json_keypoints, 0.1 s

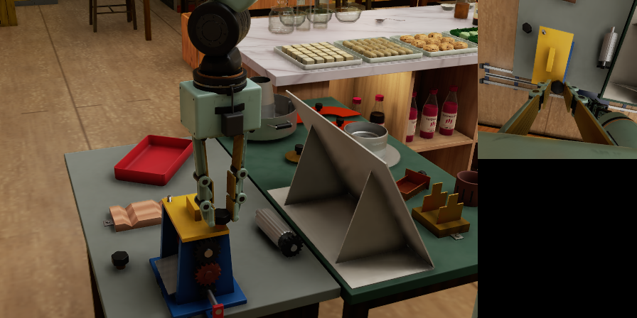R 513 -336 204, 0 0 -100, -100 -8 0, 34. Base. Camera 811 558 756, -31 -85 -43, -94 34 1
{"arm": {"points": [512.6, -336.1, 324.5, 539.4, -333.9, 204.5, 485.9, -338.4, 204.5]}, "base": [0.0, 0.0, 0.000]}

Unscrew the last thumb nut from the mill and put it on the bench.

{"arm": {"points": [512.8, -336.2, 324.3, 531.4, -327.4, 204.3, 494.3, -345.0, 204.3]}}
